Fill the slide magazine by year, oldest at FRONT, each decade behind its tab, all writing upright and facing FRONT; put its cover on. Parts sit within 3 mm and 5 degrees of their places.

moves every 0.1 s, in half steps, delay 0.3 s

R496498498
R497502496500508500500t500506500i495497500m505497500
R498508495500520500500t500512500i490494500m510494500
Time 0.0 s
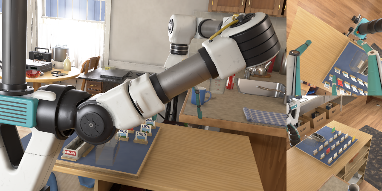C515 R530584502500600500402500522175t500404700i583548700m417548700e555511416

R499512493500532500500t500511500i490494500m510494500
R497514492500538500500t500511500i491495500m509495500
R497514492501540498500t500511500i490495500m510495500
R497514492501540498500t500511500i491495500m509495500
R499514493500538500500t500511500i491495500m509495500
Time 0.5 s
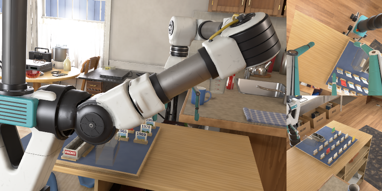C515 R530586501500600500406500533153t500417700i572541700m428541700e555511416

R499514493500536500500t500511500i491494500m509494500
R499510493500526500500t500511500i491494500m509494500
Rt500511500i490494500m510494500
R496500498500506500500t500511500i490495500m510495500
Rt500511500i490495500m510495500
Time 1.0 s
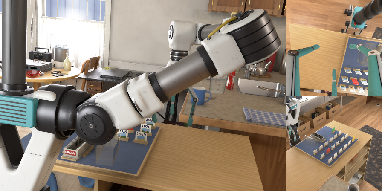C515 R530589500500600500418500558117t500436700i556532700m444532700e554510414

Rt500512500i490494500m510494500
Rt500512500i490494500m510494500
Rt500512500i490494500m510494500
Rt500512500i489494500m511494500
R496496498t500513500i489494500m511494500
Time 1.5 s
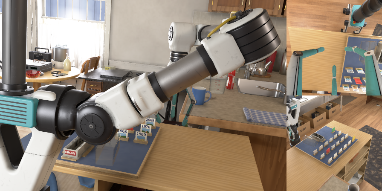C515 R530590500500600500421500561079t500456700i540523700m460523700e554509414

R495494497t500513500i489494500m511494500
Rt500512500i489493500m511493500
Rt500506500i490494500m510494500
R496498498t500504500i495497500m505497500
Rt500504499i497498499m503498499
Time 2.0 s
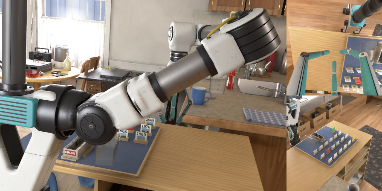C515 R530589500500600500421500561038t500477700i523513700m477513700e554509414

Rt500501500i499499500m501499500
hold
R496500498
Re510502498
Re511494501
Re512482502
Re510476503
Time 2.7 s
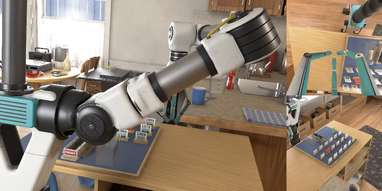C515 R530589500500600500421500561021t500483700i515508700m485508700e554509414

Re512470504
Re511468506
R498498499e511466506
Re511468506
Re510472503
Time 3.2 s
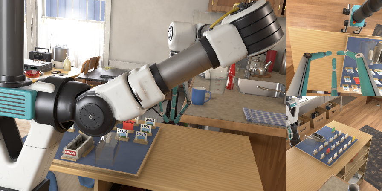C515 R530590500500600500421500561021t500483700i515508700m485508700e555505415

R496496498e510478503
Re508484502
hold
hold
hold
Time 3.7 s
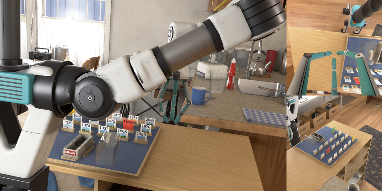C515 R530590500500600500421500561021t500483700i515508700m485508700e556497417

hold
hold
B497503507
B492509522
B485516540
B479521554
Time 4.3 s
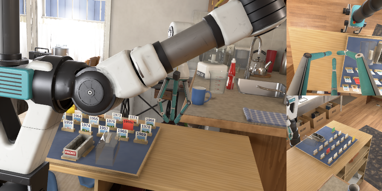C515 R530589500500600500421500561021t500483700i515508700m485508700e556495417

B476524560
B477523558
B482518547
B488511530
B495504514
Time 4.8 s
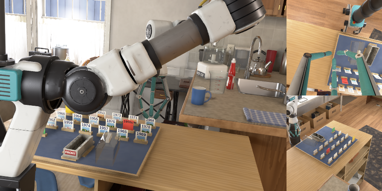C515 R508589508500600500413500549021t500483700i515508700m485508700e546494431

B500502513
B502504523
B502509538
B502514551
B502518562
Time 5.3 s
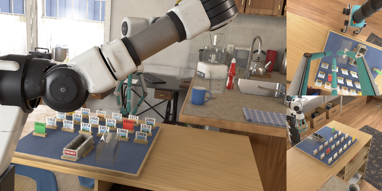C515 R492589513500600500408500538021t500483700i515508700m485508700e538496442

B503519570
B503519575
B503519576
B502518575
B502517570
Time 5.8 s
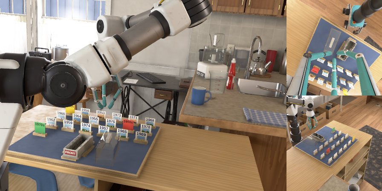C515 R465589527500600500402500521021t500483700i515508700m485508700e523494465

B502515562
B502513551
B501509539
B501506524
B501502510
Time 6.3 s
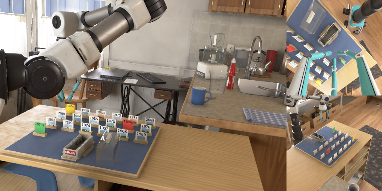C515 R421589538500600500400500493021t500483700i515508700m485508700e493495496

hold
hold
hold
hold
hold
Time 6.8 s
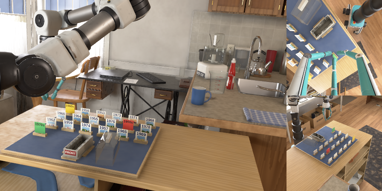C515 R412589539500600500401500487021t500483700i515508700m485508700e489495499

hold
R499496497
R504496497
R509494500
R517492502502498501500
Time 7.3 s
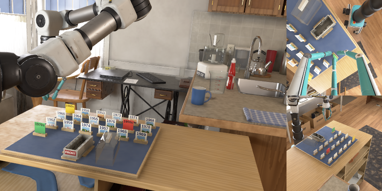C515 R412589539500600500401500487021t500483700i515508700m485508700e488495499

R523490503502496501500e523514485
R529490504e528514481
R534490504503494499500e530514477
R538488504504494500500e533520475
R543488504504492500500
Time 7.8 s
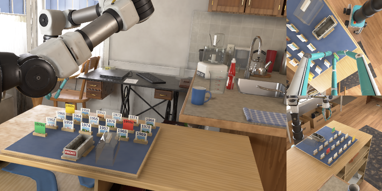C515 R415588540499600500401499486021t500483700i515508700m485508700e491496497

R546488503502492501500
R548490503502490501500
R548494503502490501500
R547496500502488501500
R547498497501486503500e540544471
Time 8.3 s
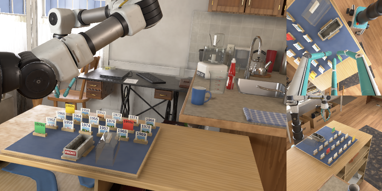C515 R423587542499600502402499481021t500483700i515508700m485508700e497500493

R545500496501484503500e542552472
R543504495501482503500e540558476
R537506494498478504500e534558482
R533510492498476504500e533564484
R526512493498474504500e529564488
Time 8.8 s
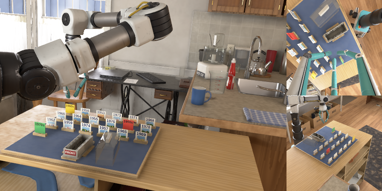C515 R433586542496600503404497472021t500483700i515508700m485508700e506508487

R522514493498472504500e523564494
R515514492498470504500e520562497
R510516494499468502500e518564500
R505516496501468503500e511562506
R497514496501466503500e504560513
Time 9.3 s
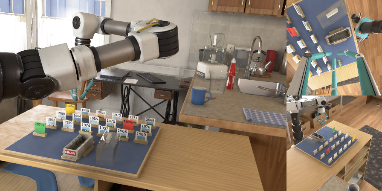C515 R440589542492600500411493455021t500483700i515508700m485508700e512520484

R494512499499464502500e503554515
R489510499500464500500e499548520
R488508501501464498500e495544522
R486504502503464499500e493538521
R485502503503464499500e490532524
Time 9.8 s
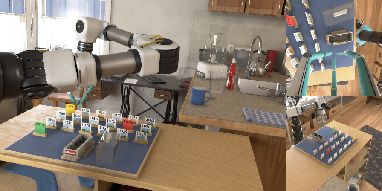C515 R440593541490599498425491435021t500483700i515508700m485508700e514533486

R483500502502464496500e492530525
R483498502503464495500e489522526
R485494503503466495500e488518528
R487492504503468495500e487512525
R488490505505472496500e490508520
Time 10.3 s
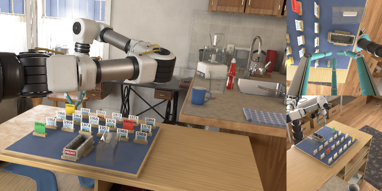C515 R437594542492600497446493416021t500483700i515508700m485508700e512543493

R488490505505474496500e491504518
R488490505505476496500e490502515
R489488503503478495500e492502516
R492490503503482495500e491502513
R494488503503486495500
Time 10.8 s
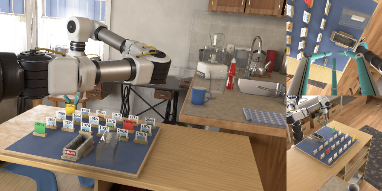C515 R435593544496600498463496407021t500483700i515508700m485508700e509544497

R495490502502488496500
R496492500502490496500
R496494498
R498496499501496498500
R499496497
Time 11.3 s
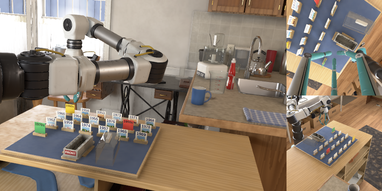C515 R434591545499600499475499403021t500483700i515508700m485508700e507544500

hold
hold
R504504513
R511512535
R520524565
R527534586
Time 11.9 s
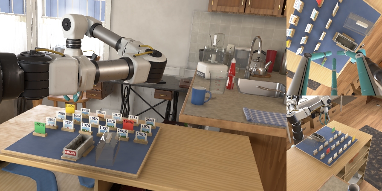C515 R434591546500600500477500403021t500483700i515508700m485508700e506544501

R531540602
R533542610
R537544612
R536544613
R537544612504500500500
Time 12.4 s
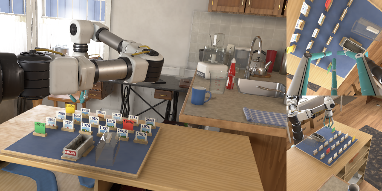C515 R439598564500600499477499403021t500483700i515508700m485508700e503545505

R536544613
R536544613
R536542613
R534542612503498499500
R532542607
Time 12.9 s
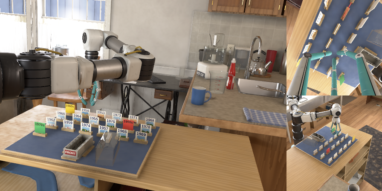C515 R447608588499600499477499403021t500483700i515508700m485508700e495547514

R530540594e430508552
R525538578e437504544
R517532554e449506532
R510528532
R503518515
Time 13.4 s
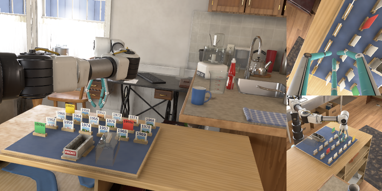C515 R453618610499600499478498402021t500483700i515508700m485508700e481549525

hold
hold
R497498496
hold
hold
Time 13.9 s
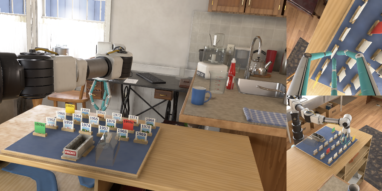C515 R455622615500600500478500402021t500483700i515508700m485508700e477550527

R498506495501502498500t500506500i495497500m505497500
R499516493
R499518493t500506500i495497500m505497500
R500514496t500506500i495497500m505497500
R500508496t500506500i495497500m505497500
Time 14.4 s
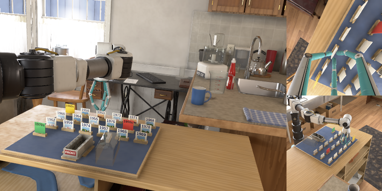C515 R454624615500600500477500403012t500488700i511506700m489506700e478550527

Rt500501499i499500499m505497499
Rt500504499i497498499m503498499
Rt500509496i492494496m507494496
Rt500514495i485491494m514491493
R497492496t500516494i483489492m517489492
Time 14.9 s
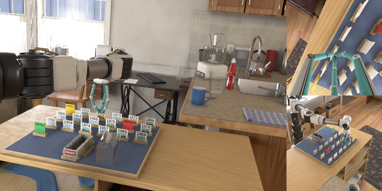C515 R455626614500600500477500403003t500491700i507505699m494504700e478551527

R497474496
R497452494
R498422483
R496404469
R490418432
